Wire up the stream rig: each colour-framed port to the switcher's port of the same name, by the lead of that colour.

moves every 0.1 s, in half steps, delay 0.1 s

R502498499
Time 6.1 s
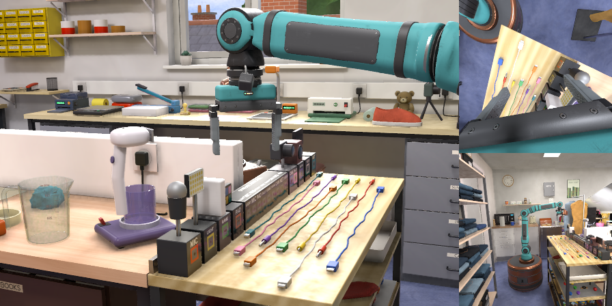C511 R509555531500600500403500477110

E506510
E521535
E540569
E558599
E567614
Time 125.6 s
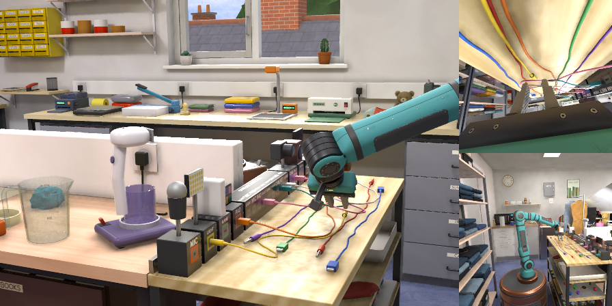C511 R570608613527570566407501538018

R520522518501480502500
R513526513
R507530510
R506532513
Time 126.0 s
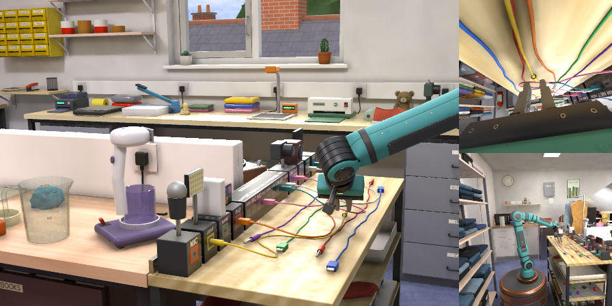C511 R574611616519570568404500527018

R507526517
R508518523
R508510523
R508504521
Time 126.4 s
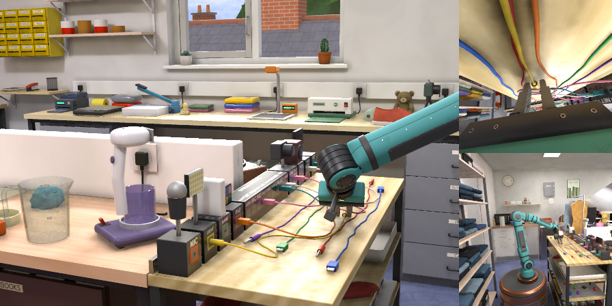C511 R574616619519570568404500527018

R506500515
hold
R504498505500500500481
hold
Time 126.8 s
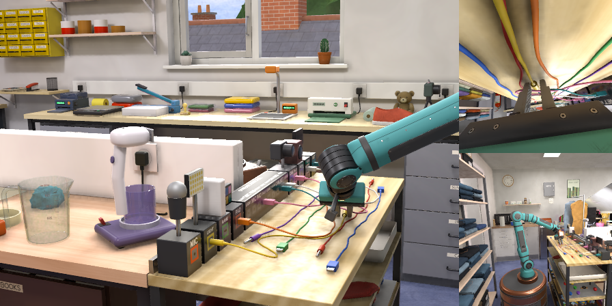C511 R575616621519571568404500527018

R502498499
hold
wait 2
R496494478
R490486457500498500500
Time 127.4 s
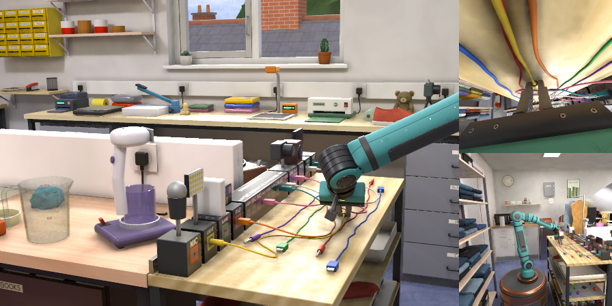C511 R575616622519571568404500527011

R483462438500490500500
R480438433500478500500
R475422444498466501500
R472420457498458500500
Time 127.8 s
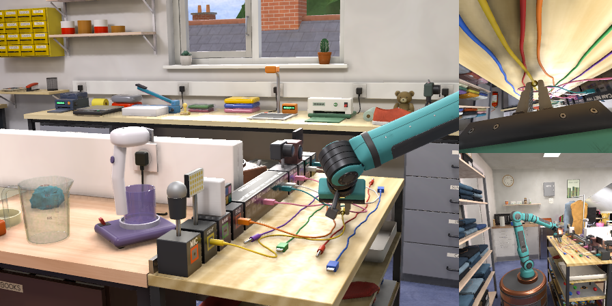C511 R572611613515570570402500521011

R462434470498452500500
R453452478500450500500
R445466480500448502500
R440476480502448502500
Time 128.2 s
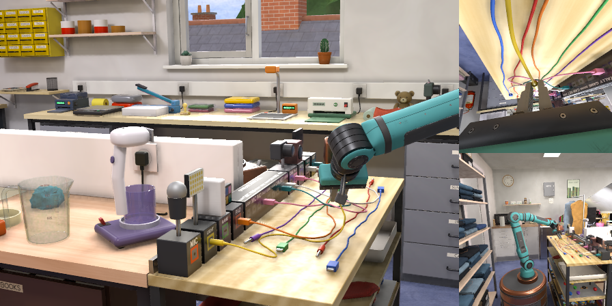C511 R566601608498571570400501496011

R439482478500448502500
R439486477500446502500
R437488477500446502500
R438490478499446502500
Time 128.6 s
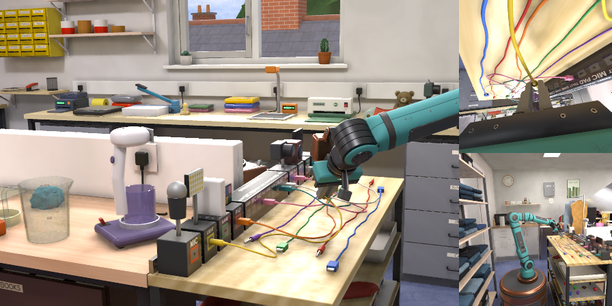C511 R557599605479571567405500469011

R436492477500448500500
R438496477500448500500
R438498476500448500500
R436500477501448503500
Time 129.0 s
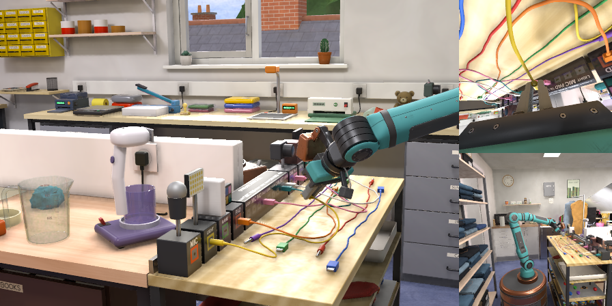C511 R547598602461571559417501445011

R437502477500448503500
R437504476499448502500
R434508476499446501500
R431514482499448501500
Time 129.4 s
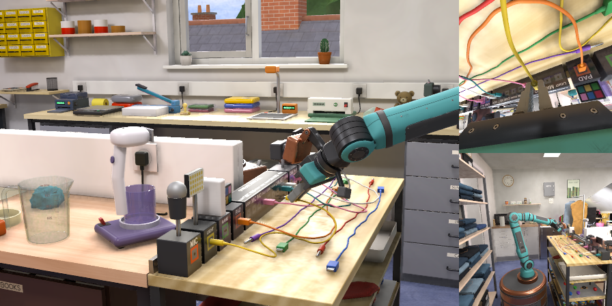C511 R537599598447571546435501424011

R429524488500454503500
R429534496501462502500
R438538502501474502500
R452536508500484500500
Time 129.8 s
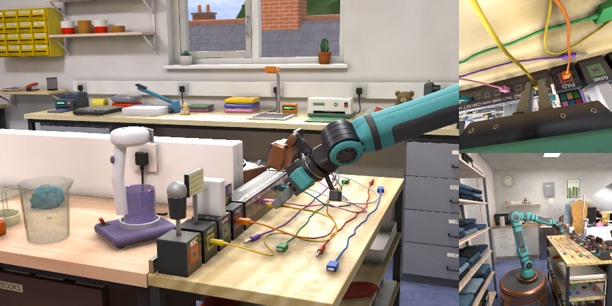C511 R526602596437571532455500411011

R468528507
R480518505500496500500
R490510502
hold
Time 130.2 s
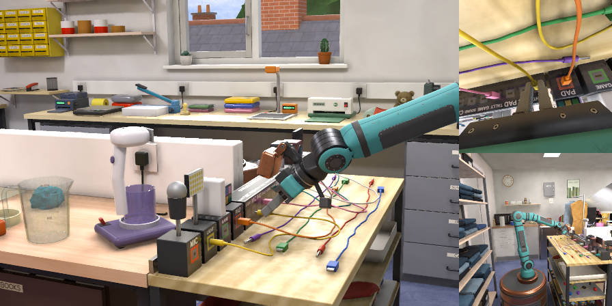C511 R521607597436571529459500409011

hold
hold
R493498505
R487500506
R484500507
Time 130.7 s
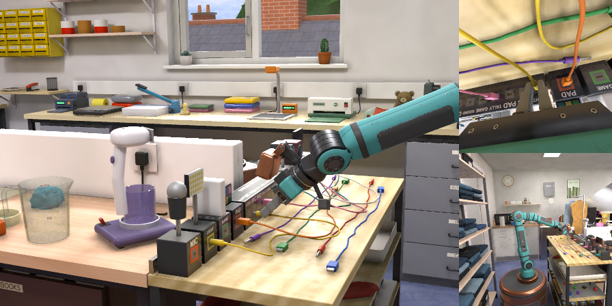C511 R520608598435571529460500409011

R485500506
R489498505
R489498505
R487498506499498503500
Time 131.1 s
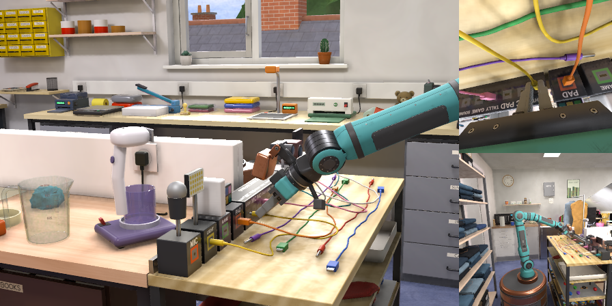C511 R517608599436571529460500409011

R484498507
R480498509502500504500
R476500510502500504500
R478500510
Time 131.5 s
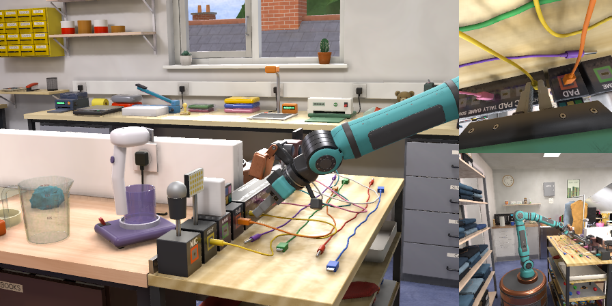C511 R515608600435571528460500408011

hold
R493498503501500502500
R502498499501500502500
R504498498
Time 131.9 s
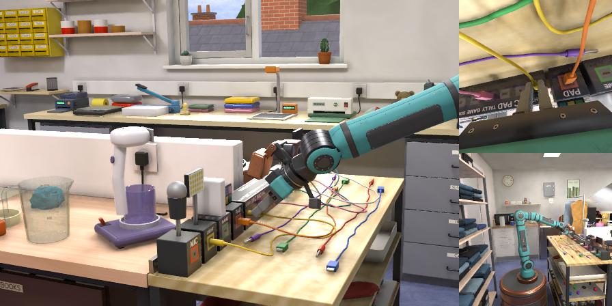C511 R515608600436571528460500408011

hold
hold
hold
R502498499500500500510
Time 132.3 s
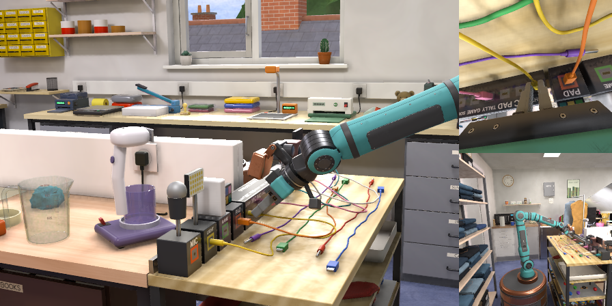C511 R515608600435571528460500408011

R502498499500500500508
hold
hold
hold
hold
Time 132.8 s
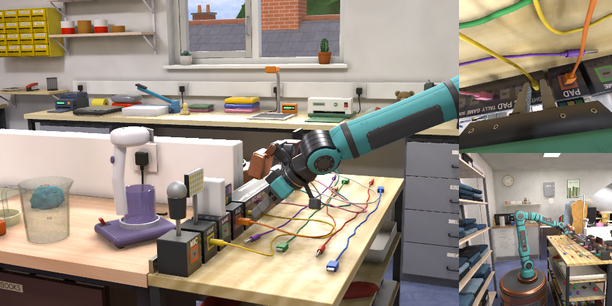C511 R515608600435571528460500408019

hold
R511476495500496500500
R520454491500492500500
R531436482500482500500
R540434472500470500521
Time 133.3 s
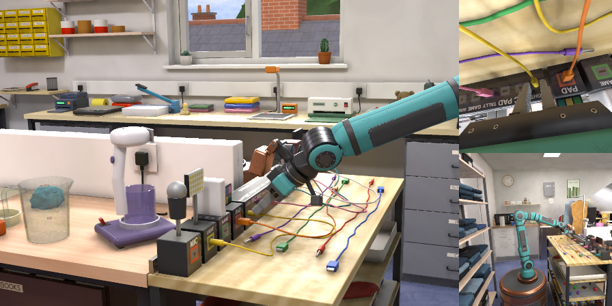C511 R516605599435571527462500408019

R542450466500458500500
R542466462501450502500
R541484461501446502500
R538492459500444502500
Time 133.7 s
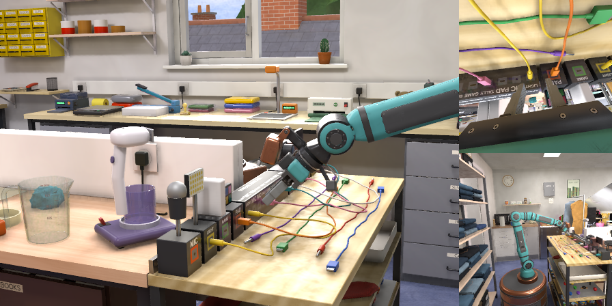C511 R522598594431571513482500402040

R539498460500444500500
R537498457498442500500
R536498458498442500500
R537498458498442502500
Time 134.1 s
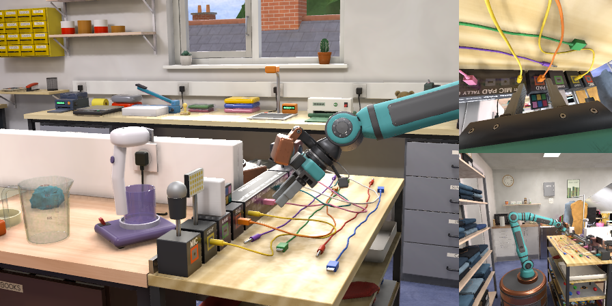C511 R528598588430571492511500401040

R536500459500442502500
R538500459500444502500
R538500459500444500500
R539500460500444500500
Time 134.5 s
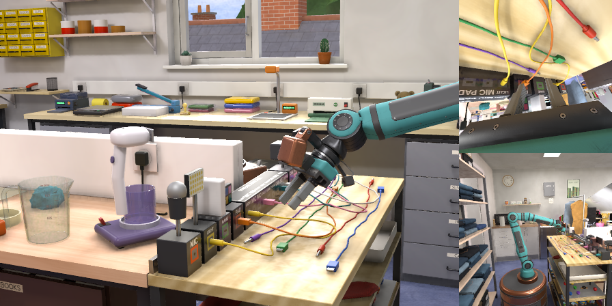C511 R533598582435571472540500408040

R539500459500444500500
R539502460500444500500
R539504459500444500500
R542506459498442499500
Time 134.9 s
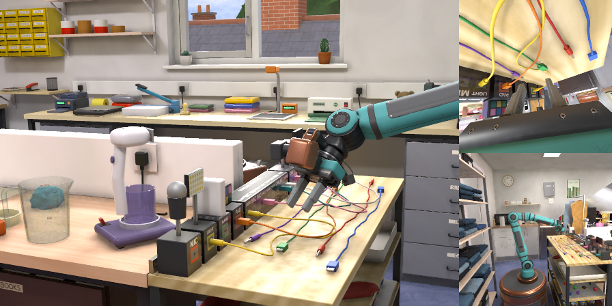C511 R539598576446571455564501423040

R545510457499442499500
R548516454499444499500
R547526454500448500500
R547532455500452500500
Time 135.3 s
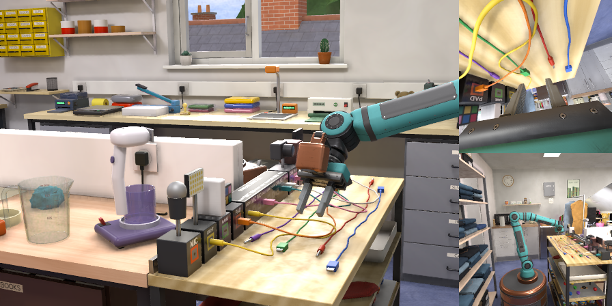C511 R546600570461570441584500446040

R540532462500462500500
R532526470499470498500
R522516481
hold
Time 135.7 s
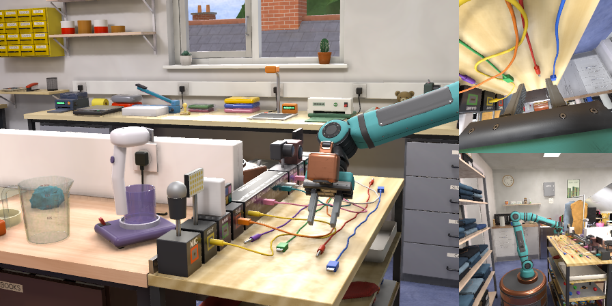C511 R551605564474570434593500464040

R507502495500496500500
hold
hold
hold
R498512488500502500480
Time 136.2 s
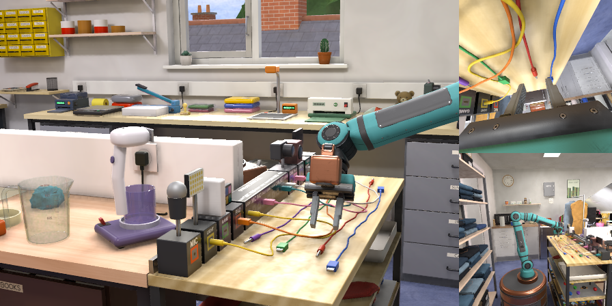C511 R552606563476570433594500466040

R494526479
R492538471500504500500
R491540469
R492540473
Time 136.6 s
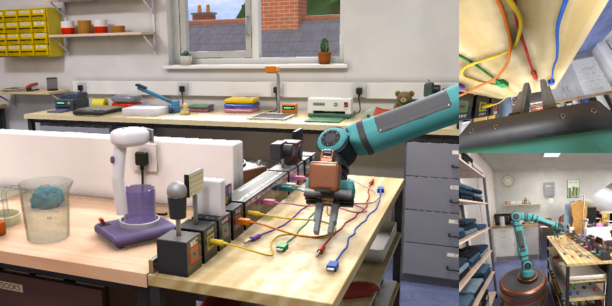C511 R551610560475570433594500465020

R494536479
R497528486
R500520494
R501510497
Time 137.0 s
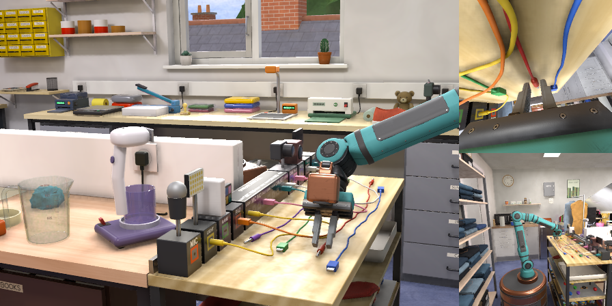C511 R550615557475570434593500464020

hold
hold
R502498499502500499480
hold
hold
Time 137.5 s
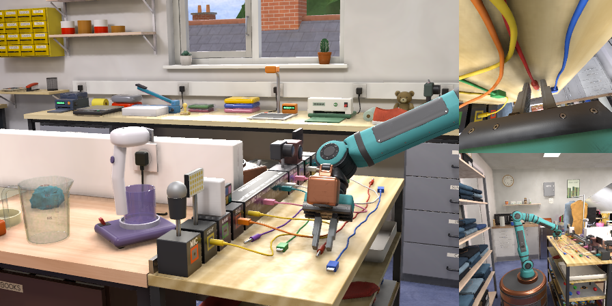C511 R550616557475571434593500465020

R502498499500500500500
hold
hold
hold
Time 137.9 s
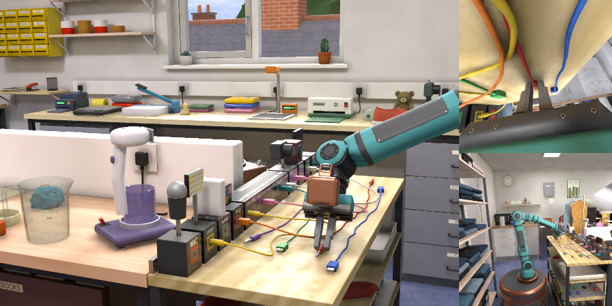C511 R550616557475571434593500465011

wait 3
R500476496500506500500
R496450491500512500500
R483422472500522500500
R466410453501530502500
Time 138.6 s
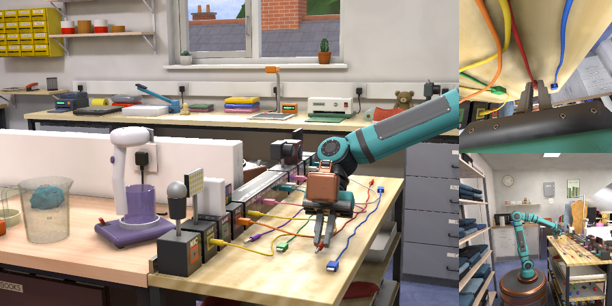C511 R550613557473571435592500462011

R443422424501538502500
R424442401499542503500
R410466385498544501500
R401482378498546501500
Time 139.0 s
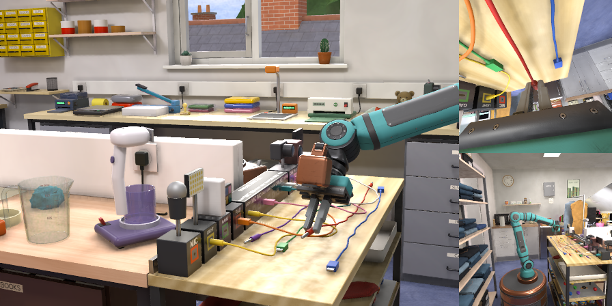C511 R541602546461572442583500445011

R400488375498546501500
R399492373500544503500
R400492375498544504500
R400492374499544504500
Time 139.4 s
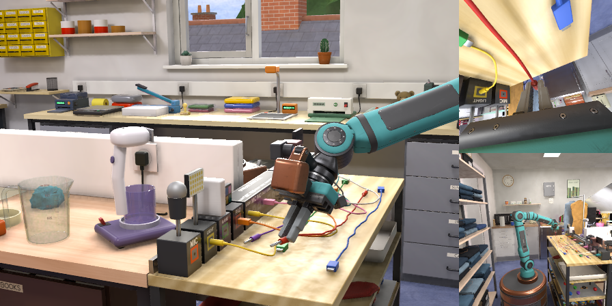C511 R526600527449572452568500427011

R401492373497544503500
R400492374499544502500
R404492378499544502500
R408492386499544502500
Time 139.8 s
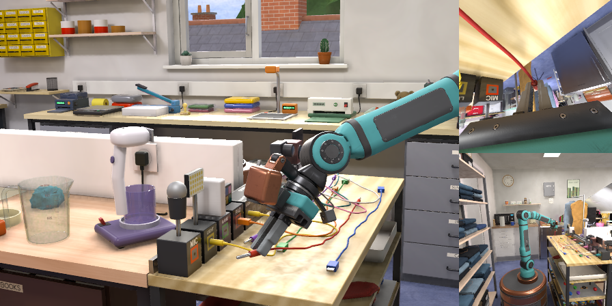C511 R510600509439572465549500413011

R413492395498546504500
R418492405498550504500
R427492424499552504500
R437492446499554502500
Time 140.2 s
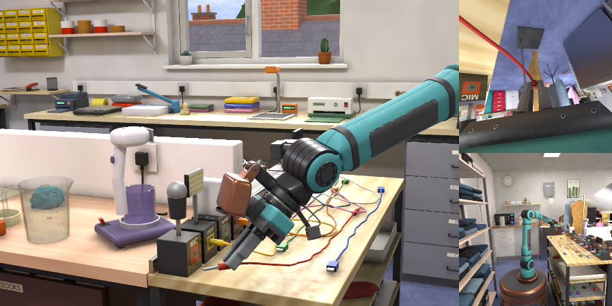C511 R497599493433571481527500404011

R459492484500556502500
R484494524500556502500
R513496570500556502500
R541498609500552502500
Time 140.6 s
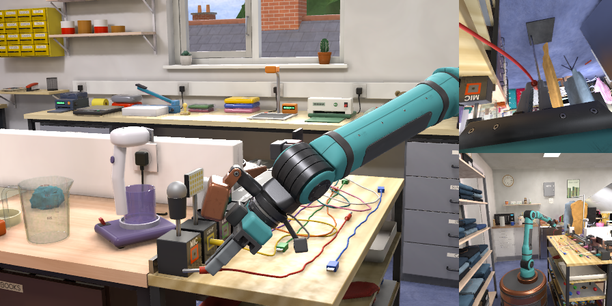C511 R490599490430571501499500400011

R557500637500550502500
R564504651502548500500
R551514643502542500500
R529528625502534500500
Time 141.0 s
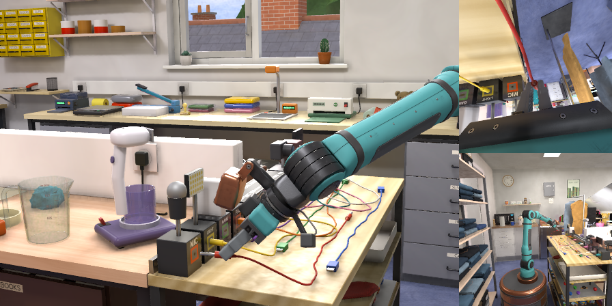C511 R498599510432570519473499404011

R502538594502524499500
R484542563
R478534537
R482526520500504500500
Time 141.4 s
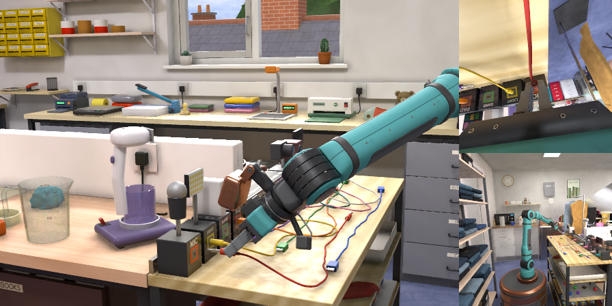C511 R498605524435571528461500408011

R489514511
hold
hold
hold
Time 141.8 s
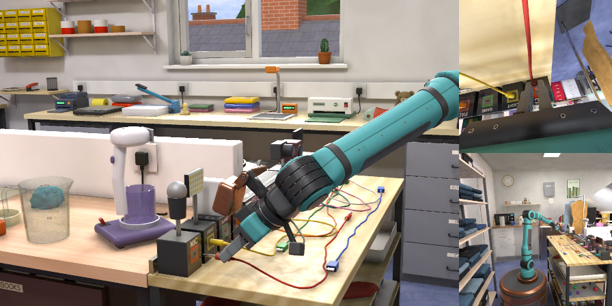C511 R496608526435571528460500408011

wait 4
R504496500
hold
hold
hold
R501498502
R490498507
R478500514
R475498513
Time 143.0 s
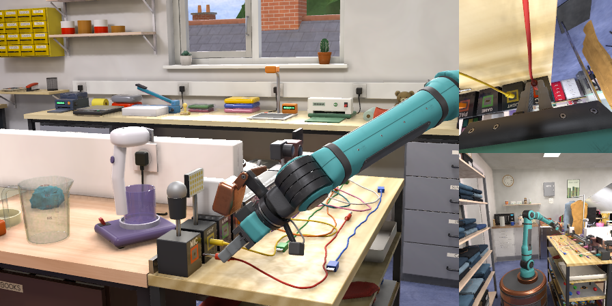C511 R495608527435571528460500408011

R479498511
R486496508
R490496507
R486498508
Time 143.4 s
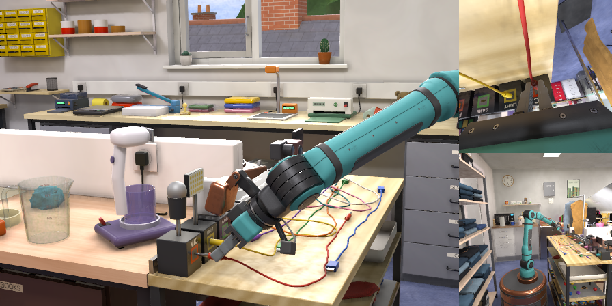C511 R492608528435571528460500408011

R482498510
R478498510
R475498513501500502500
R475498513502500504500
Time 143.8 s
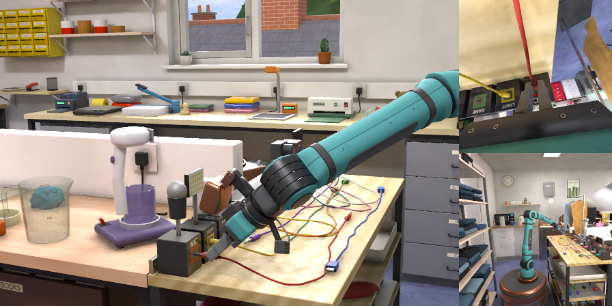C511 R489608530435571528460500408011

R473498514
R471498515
R470498515
R469498514
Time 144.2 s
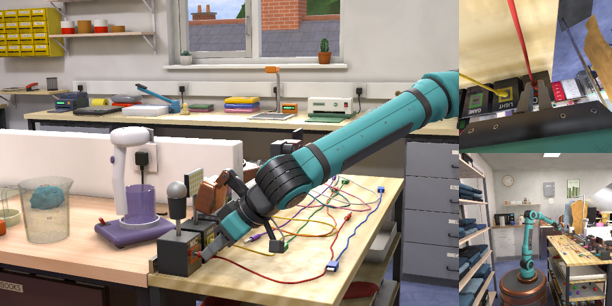C511 R486608531435571528460500408011

hold
R495498504501500502500
R504496500501500502500
R506496499
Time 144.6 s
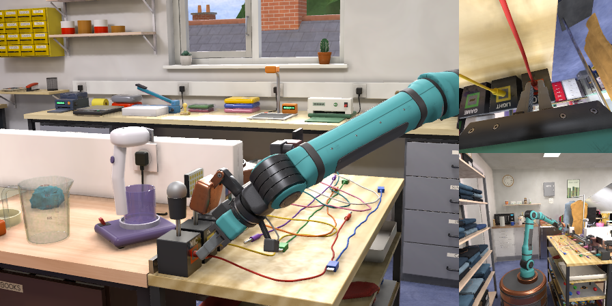C511 R485608531435571528460500408011

hold
hold
hold
R504496500500500500510
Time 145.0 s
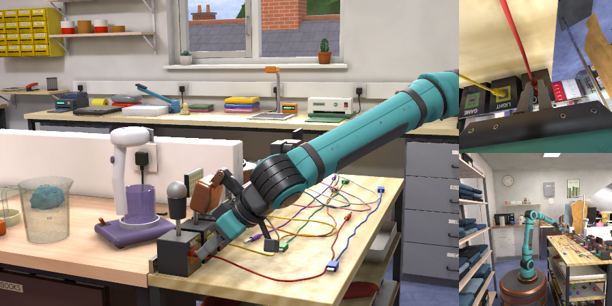C511 R485608531435571528460500408011

R504496500500500500508
hold
hold
hold
hold
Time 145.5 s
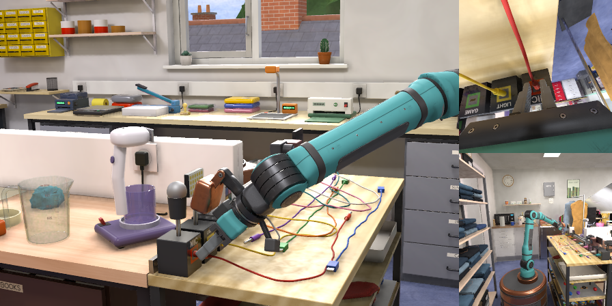C511 R485608531435571528460500408019

R512476497
R523454497500504500500
R546434510500514500500
R570432530500526500522
R588448559500538500500
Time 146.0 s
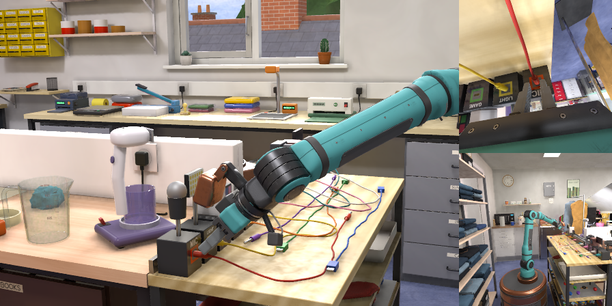C511 R487603531436571529458500409019

R600468580500548500500
R605486593500552500500
R606496598502556499500
R609498599503556500500
